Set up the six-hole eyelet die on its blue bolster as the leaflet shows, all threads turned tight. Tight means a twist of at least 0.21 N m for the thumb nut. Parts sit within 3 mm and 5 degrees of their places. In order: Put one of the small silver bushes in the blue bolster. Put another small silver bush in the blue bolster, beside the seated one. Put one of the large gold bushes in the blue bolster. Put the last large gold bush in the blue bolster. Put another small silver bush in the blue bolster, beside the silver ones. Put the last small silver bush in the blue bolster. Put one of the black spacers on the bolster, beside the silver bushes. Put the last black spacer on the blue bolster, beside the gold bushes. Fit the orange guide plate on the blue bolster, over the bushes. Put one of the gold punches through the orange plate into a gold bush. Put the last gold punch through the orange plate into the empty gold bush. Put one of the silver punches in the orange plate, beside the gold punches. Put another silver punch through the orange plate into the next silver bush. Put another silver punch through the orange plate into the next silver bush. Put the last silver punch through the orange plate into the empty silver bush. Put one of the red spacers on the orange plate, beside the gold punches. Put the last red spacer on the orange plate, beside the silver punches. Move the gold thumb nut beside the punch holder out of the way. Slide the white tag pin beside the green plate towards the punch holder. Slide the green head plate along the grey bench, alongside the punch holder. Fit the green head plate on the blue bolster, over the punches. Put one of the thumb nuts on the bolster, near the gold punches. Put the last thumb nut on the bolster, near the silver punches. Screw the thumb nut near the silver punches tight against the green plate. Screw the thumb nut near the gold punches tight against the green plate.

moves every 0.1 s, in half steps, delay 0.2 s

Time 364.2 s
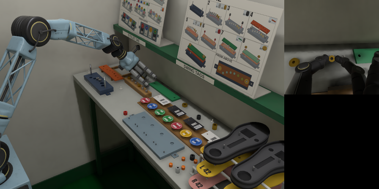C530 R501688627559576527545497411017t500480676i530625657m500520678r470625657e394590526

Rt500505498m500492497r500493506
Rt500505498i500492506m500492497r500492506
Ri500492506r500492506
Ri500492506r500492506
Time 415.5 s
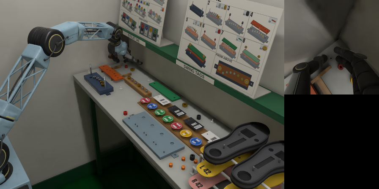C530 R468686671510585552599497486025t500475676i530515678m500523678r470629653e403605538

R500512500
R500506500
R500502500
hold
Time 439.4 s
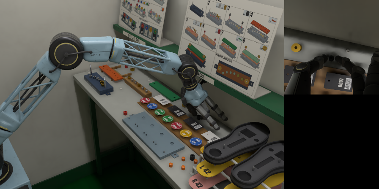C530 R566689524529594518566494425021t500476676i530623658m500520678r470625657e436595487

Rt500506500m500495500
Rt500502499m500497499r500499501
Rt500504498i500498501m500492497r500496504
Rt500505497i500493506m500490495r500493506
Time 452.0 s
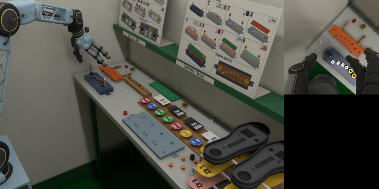C530 R426664626517594531595494468113t500430682i530602673m500566684r470604672e377569499

Rt500493498i500495502m500506498
hold
Rt500498499
Rr500499500
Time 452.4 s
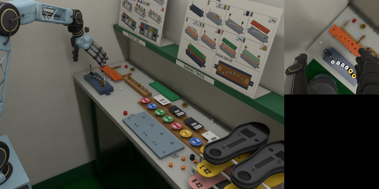C530 R426664626517594531595494468153t500408677i530591678m500590678r470592678e377569499

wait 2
Ri500501499m500501499r500501499
Ri500486505m500486505r500486505
hold
Ri500486505m500486505r500486505
Ri500485504m500485504r500485504
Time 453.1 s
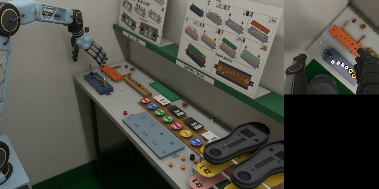C530 R426664626517594531595494468153t500407676i530585680m500585680r470585680e377569499

Ri500485503m500485503r500485503
Ri500485503m500485503r500485503
Ri500485502m500485502r500485502
Ri500485501m500485501r500485501
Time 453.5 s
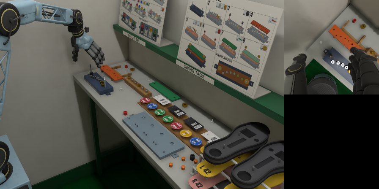C530 R426664626517594531595494468136t500407676i530566685m500567685r470567685e377569499

Ri500485501m500485501r500485501
Ri500485500m500485500r500485500
Ri500485500m500485500r500485500
Rt500499500i500485499m500485499r500485499
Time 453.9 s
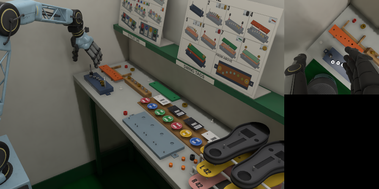C530 R426664626517594531595494468119t500407676i530549687m500549687r470549687e377569499

R503500496t500498499i500485498m500485498r500485498
R504500493i500485498m500485498r500485498
R506498489500498500500i500486497m500486497r500486497
R504498489t500499500i500486497m500486497r500486497
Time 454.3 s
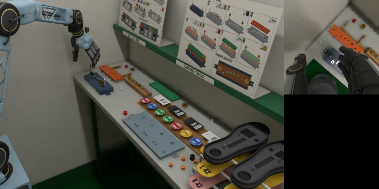C530 R427664625517594531595494468102t500406675i530531686m500531686r470531686e377569499

R506500491i500486496m500486496r500486496
R504500491i500486496m500486496r500486496
R506500489t500501500i500486495m500486495r500486495
R507500487i500487495m500487495r500487495
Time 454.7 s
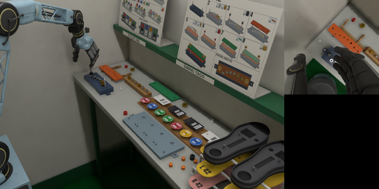C530 R428664623516594531595494469087t500404675i530514682m500514682r470514682e377569498

R507500485498498502500i500487494m500487494r500487494
R510500482t500499500i500487494m500487494r500487494
R510498480t500498499i500488493m500488493r500488493
R510498480i500491494m500490494r500491494
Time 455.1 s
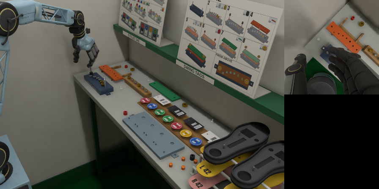C530 R429664621516594530595494470069t500406675i530498676m500498676r470498676e377568496

R510498480500498500500t500501500i500494495m500493495r500494495
R513500478t500499500i500496496m500495496r500495496
R513502478498498500500i500496496m500497496r500496496
R512500480t500499500i500497496r500497496
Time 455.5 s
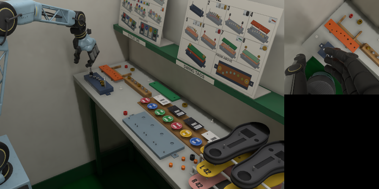C530 R431664616515594530595494471059t500405675i530487669m500487669r470487669e377567493

R515500479498498500500t500502500i500497496m500498496r500498496
R517500475500498502500i500498496m500498496r500498496
R518500473500496502500t500502500i500498496m500498496r500498496
R518500473t500499500i500498496m500498496r500497496
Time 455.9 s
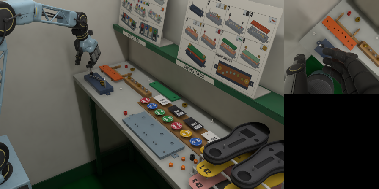C530 R434664612515594530596493472056t500404675i530483664m500483664r470483664e377566491

R517500475498498500500i500497496m500497496r500497496
R517502475498498500500i500498496m500498496r500498496
R517502475t500501500i500498496m500498496r500498496
R523500468498496502500i500498496m500498496r500498496
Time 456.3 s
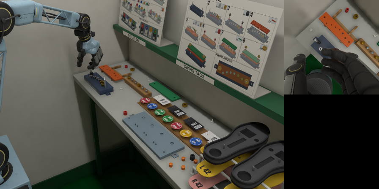C530 R437664607514595529596494474053t500404675i530480659m500480659r470480659e377566488

R548502447498492502500i500498496m500498496r500498496
R573508425496488501500t500499500i500498496m500498496r500498496
R588510412495488503500i500498496m500498496r500499496
R592512413493486503500i500499496m500499496r500499496
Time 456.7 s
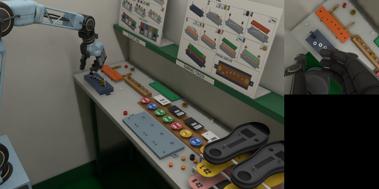C530 R444665598512595529597494478049t500405675i530478654m500478654r470478654e378565485

R593512415493484503500t500501500i500499496m500499496r500499496
R593512417493484503500i500499496m500499496r500499496
R591514417493484503500i500499496m500499496r500499496
R591512417492484500500t500499500i500499496m500499496r500499496
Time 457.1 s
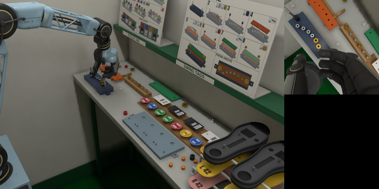C530 R463667580508596526599495489049t500404675i530476649m500476649r470476648e383565481

R590512419492482500500i500499496m500499496r500499496
R589512418492482500500i500499496m500499496r500499496
R589512418492482500500t500501501i500499496m500499496r500499496
R589512418492482500500i500499496m500499496r500499496
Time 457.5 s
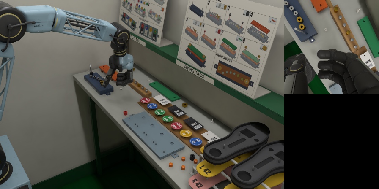C530 R481670564504597522600496502048t500404675i530475644m500475644r470475643e391567479

R588514420492482500500i500499496m500499496r500499496
R587514418492482500500t500502500i500500496m500500496r500500496
R587512418492482500500i500500496m500500496r500500496
R586512420492482498500t500501500i500500496m500500496r500500496
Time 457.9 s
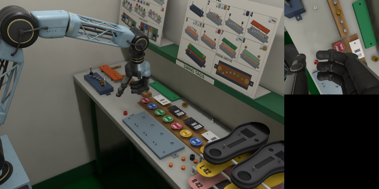C530 R497672549501598518599497513045t500405676i530474639m500474639r470474639e402571478

R586512420492484498500i500500496m500500496r500500496
R585512418492484498500i500500496m500500496r500500496e559530482
R585512418492484498500i500500496m500500496r500500496
R583514417492482498500i500500496m500500496r500500496
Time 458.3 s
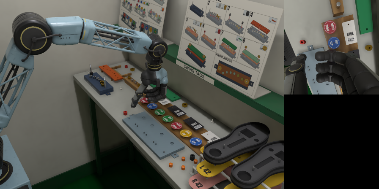C530 R516674530499599512596498527044t500407676i530474633m500474633r470473633e413576477

R582512419492482498500i500500496m500500496r500500496
R583514415494484499500i500500496m500500496r500500496
R583514413494486499500i500500496m500500496r500500496
R583512413495486497500i500500496m500500496r500500496
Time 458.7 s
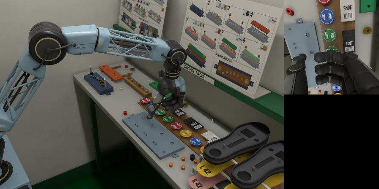C530 R533677513498600507592499539044t500407676i530474628m500474628r470474628e426583473

R583512415495488497500i500500496m500500496r500501496
R583512413495488497500i500501496m500501496r500501496
R582512413495488497500i500501496m500501496r500501496e558554488
R579512414495490497500i500501496m500501496r500501496e555558499
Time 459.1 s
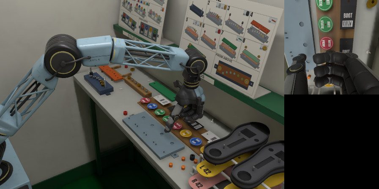C530 R550679495498600504588500548044t500407676i530474624m500474624r470474623e438592468

R571510425496492497500r500500498e551558502
R558510437496494497500e544552503
R541508451496496497500e533538501
R527504469e520526504
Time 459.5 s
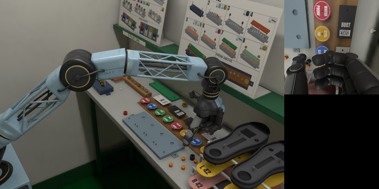C530 R566682478499600501584500554045t500407676i530475619m500475619r470475619e450604466

R513502484
hold
R500500500500498500500
hold
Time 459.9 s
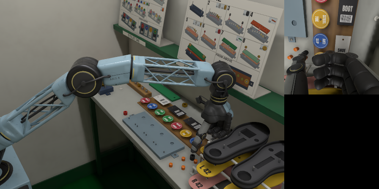C530 R571683472500600500583500555045t500407676i530475619m500475619r470475619e455611467

R500500498500500500500
R498500500
hold
hold
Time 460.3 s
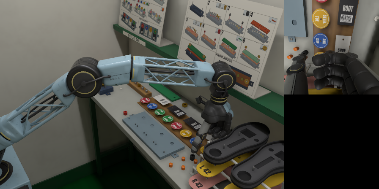C530 R571683472500600500583500556045t500407676i530475619m500475619r470475619e455611467

R495500493
R492504488
R492510488
R497516495
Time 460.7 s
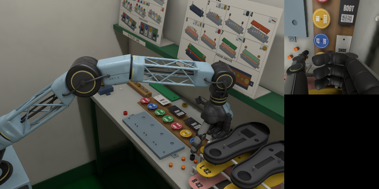C530 R570683471500600500583500556045t500407676i530475619m500475619r470475619e455610466

R500514500
R500512500
R500510502
R500510500
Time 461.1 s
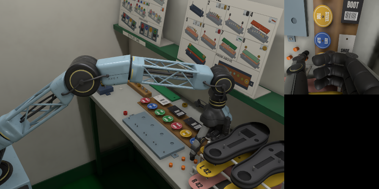C530 R569685470500600500583500556045t500407676i530475619m500475619r470475619e454609466

Rt500498499
hold
hold
R500502500
